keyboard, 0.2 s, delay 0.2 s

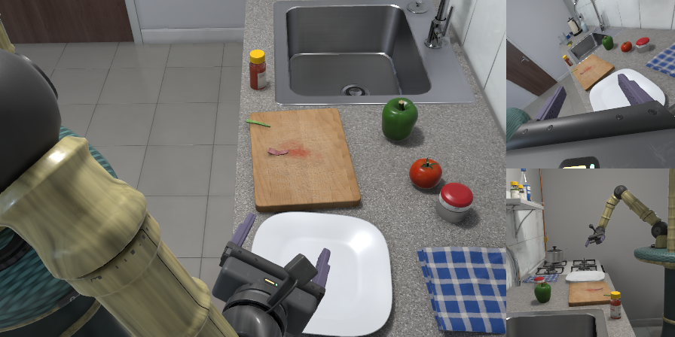R 25 547 389, 28 30 91, 89 27 -36, 96. Camera 760, -2 72 69, 100 3 0

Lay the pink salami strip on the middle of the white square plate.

> a3 f6 w30 k7 e3 j2 x14
